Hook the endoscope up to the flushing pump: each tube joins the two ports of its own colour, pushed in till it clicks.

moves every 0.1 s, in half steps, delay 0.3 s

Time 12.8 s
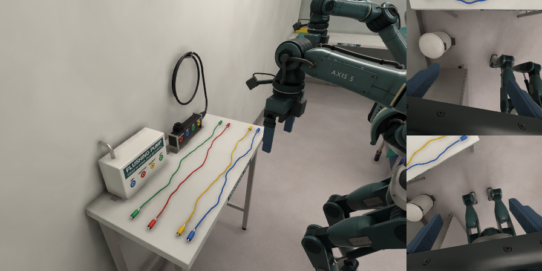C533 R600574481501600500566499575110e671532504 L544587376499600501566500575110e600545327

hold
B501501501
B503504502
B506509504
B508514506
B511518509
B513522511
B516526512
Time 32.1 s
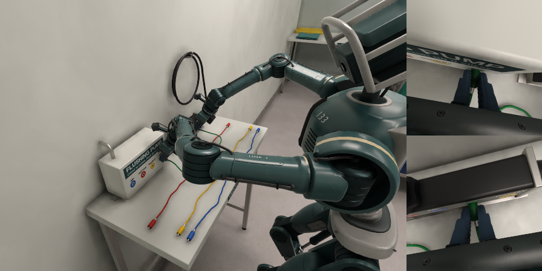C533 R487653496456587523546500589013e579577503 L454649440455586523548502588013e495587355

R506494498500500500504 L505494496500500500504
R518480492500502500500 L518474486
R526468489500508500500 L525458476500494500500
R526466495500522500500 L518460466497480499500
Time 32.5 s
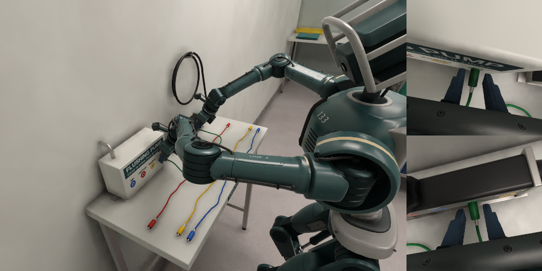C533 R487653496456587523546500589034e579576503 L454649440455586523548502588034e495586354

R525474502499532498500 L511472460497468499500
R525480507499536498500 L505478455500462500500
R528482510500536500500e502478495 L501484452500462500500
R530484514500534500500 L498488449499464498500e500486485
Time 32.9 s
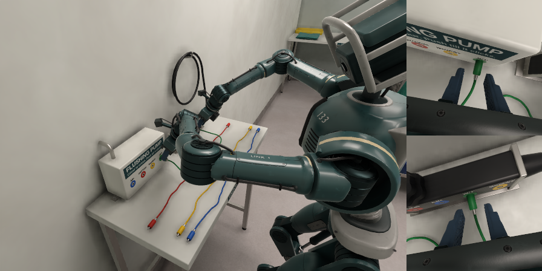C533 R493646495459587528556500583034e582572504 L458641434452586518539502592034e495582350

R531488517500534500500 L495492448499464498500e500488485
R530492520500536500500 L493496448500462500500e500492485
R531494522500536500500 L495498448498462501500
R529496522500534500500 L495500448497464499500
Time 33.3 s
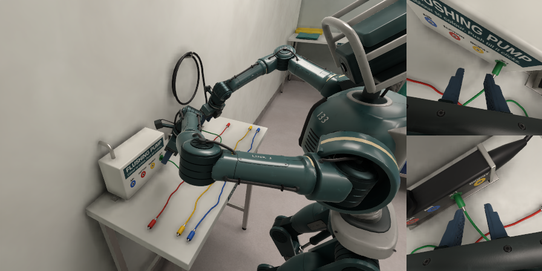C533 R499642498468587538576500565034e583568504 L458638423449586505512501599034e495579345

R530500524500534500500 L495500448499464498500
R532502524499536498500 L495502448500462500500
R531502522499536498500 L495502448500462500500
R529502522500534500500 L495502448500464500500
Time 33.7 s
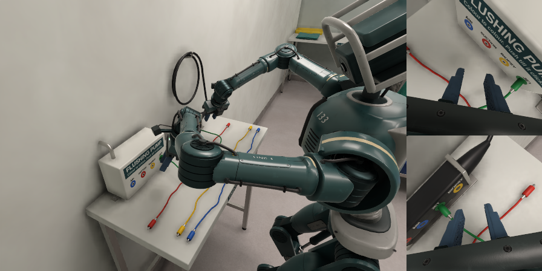C533 R506641503479587545591500542034e583567504 L457637411450586490483501599034e495578342

R531504522500534500500e502498499 L495502448500464500500e498494486
R531504522500536500500 L496504450497464499500e501498487
R528504521500536500500 L496504450498462501500e500504489
R529508522500534500500 L498508449500462500500e500506485
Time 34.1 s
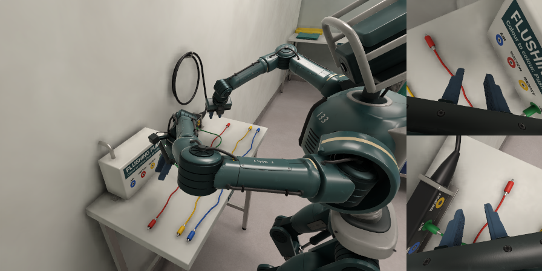C533 R513642508492587549599500516034e584568504 L456638400455586478456500590034e495579338

R531506522500534500500 L498508449500464500500
R530506520500534500500 L498506449500464500500
R527508519500534500500 L497506451500462500500
R528508521500536500500 L497508451499462498500
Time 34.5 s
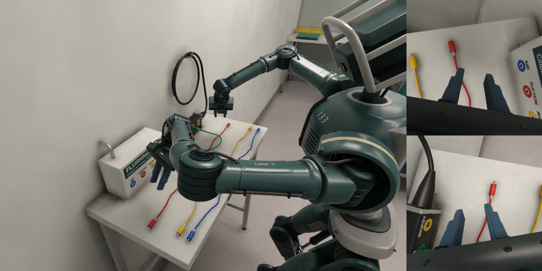C533 R519643513505587549599500489034e584568505 L455639388463586466432500574034e495580334

R527508519500532500500 L498508455499468498500
R521506513500524500500 L500504465500476500500
R512502508500516500500 L500502478500484500500
L499500492500492500500
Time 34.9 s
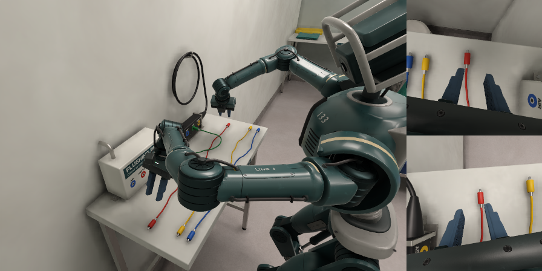C533 R526644517518587546593500463034e585571506 L455641378474587457415500552034e495582330

L499500498
hold
hold
R505518507 L497518493
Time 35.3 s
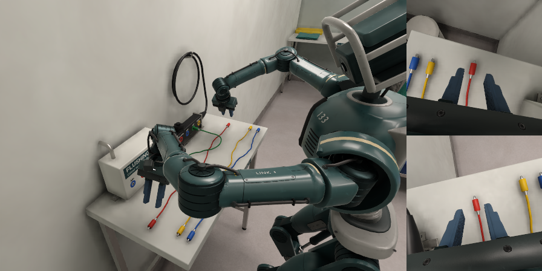C533 R528645518522587544589500454034e585571506 L455641374479587455410500543034e495582329

R507536512e499512503 L495536487
R506546515500498500500 L494546485500502500500
R503548512 L495550487e499516498
R504554509500498500500e499542507 L495554489e499516503
R502552506e498540505 L498552494
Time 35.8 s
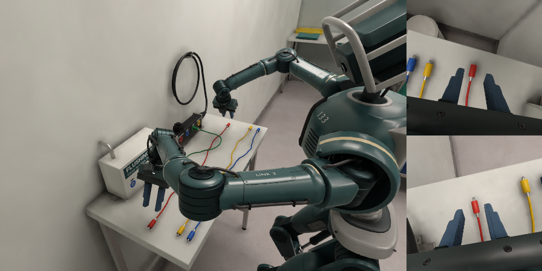C533 R529650520522587544589500455034e585574507 L454646372479587455410500543034e495585328

R502538504e496526502 L498538496
R501520502 L500522500
R500508500 L500508500
L500502500
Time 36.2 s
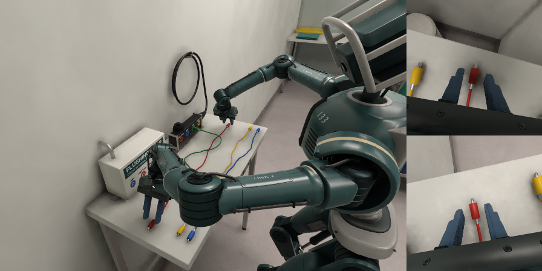C533 R530661522522587545590500456034e585581508 L453658370478587455410500544034e495588328

hold
hold
R500504500500500500490 L498500496
R501508502 L497500493500500500490
L498506494
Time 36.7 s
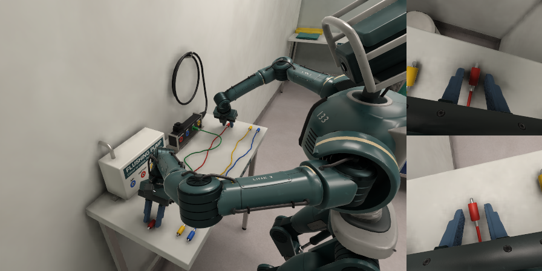C533 R530663522522587545590500456034e585582508 L453659370478587455410500544034e495589329

L499510498
hold
hold
R499506503500500500476 L500506500500500500476
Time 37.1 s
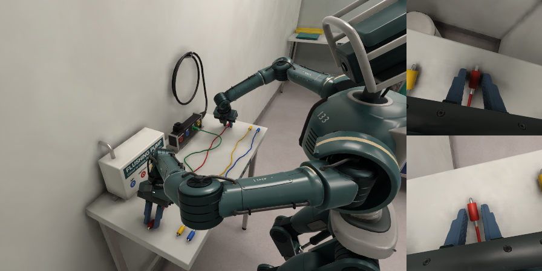C533 R530663522522587545590500456024e584582508 L452660369478587456410500544024e495589328

hold
hold
hold
hold
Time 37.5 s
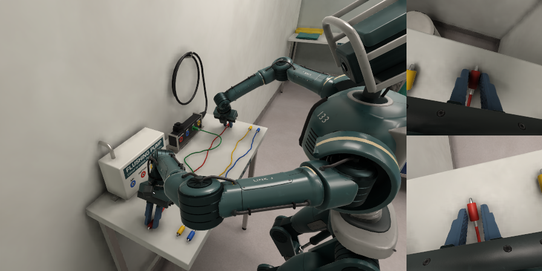C533 R530663522523587544590499456015e584582508 L452660369477587456410499544014e495590328

hold
L502502499499500498510
L502500499499500498508
hold
hold
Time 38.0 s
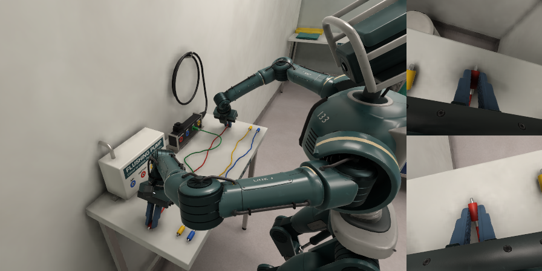C533 R530663522522587544590500456013e584582508 L452660369477587456410499544016e495590328

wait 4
L499500503
hold
hold
hold
L500500506
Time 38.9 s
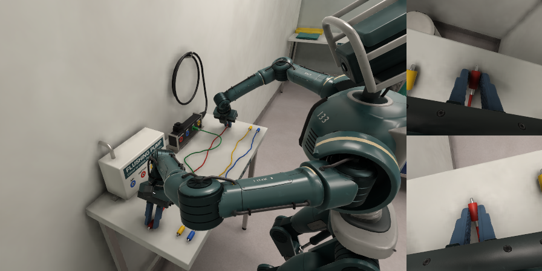C533 R530663522522587545590500456013e584582508 L452660369478587456410499544021e495589328

L501500513
L501502508
L499504503
L498504501
hold
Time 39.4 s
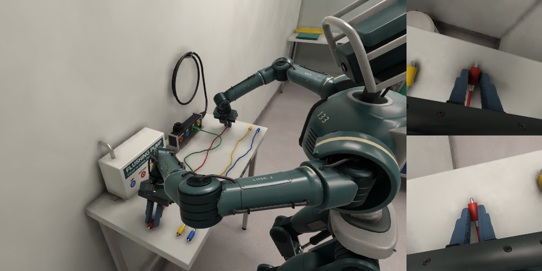C533 R530663522522587544590500456013e584582508 L453660370478587456410500544021e495590329

L498504501499500498479
hold
hold
L502504499
hold
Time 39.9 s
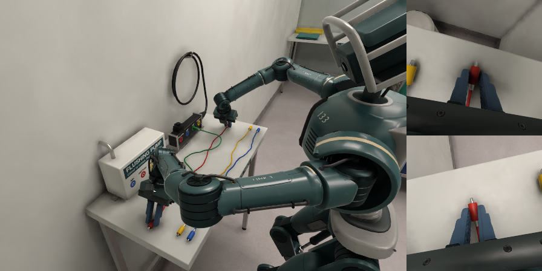C533 R530663522522587544590500456013e584582508 L452660370478587455410500544014e495590330

hold
R496480495 L501484502500504500500
R493456488500496500500 L500462506500508500500
R489440485500484500500 L499452507500520500500
R486438482500470500500 L497454508500532500500
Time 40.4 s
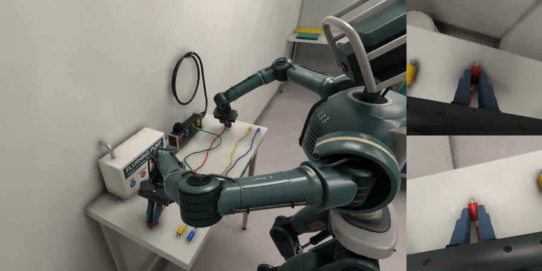C533 R530663522522587544590500456013e585581508 L453660370478587455410500544013e495589329

R482440479500464500500 L496456510500536500500
R479442472500464500500e510462498 L497458512500538500500e507472480
R474448465500464500500e504466494 L498460516500538500500
R470456460500462500500e499472492 L499460518500538500500
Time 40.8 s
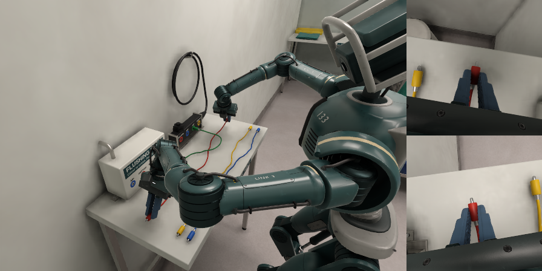C533 R527650518515587548596500470013e588574509 L452650372470587460420500560013e496584325

R466466456500462500500 L500460522500538500500
R464472450500464500500 L500462526500536500500
R462482447500464500500 L500466530500536500500
R460490445500462500500 L502472536500538500500
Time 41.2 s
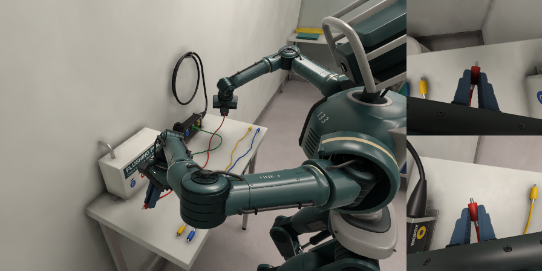C533 R521639510501587550600500499013e588568507 L452641376460586469440501580013e497579321

R459496444500462500500 L504478540501538502500
R461500443500464500500e477494482 L505484543503536501500
R461504443500464500500e476494480 L506492545502536499500e498490510
R461504443500462500500 L505500548500538500500
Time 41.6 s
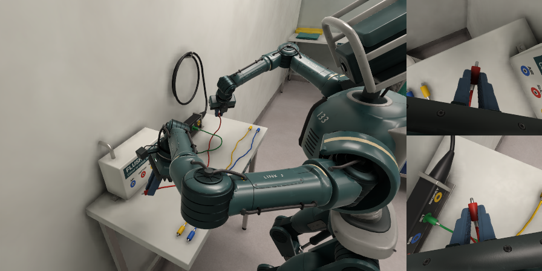C533 R512636499487587548596500527013e584567504 L452634383453586482466501594013e498577320

R461504443498462501500 L505506548500538500500
R458504442498464501500 L507510547500538500500
R458508442500464500500 L503514544500536500500
R459512444500462500500e474508480 L503520542502536499500
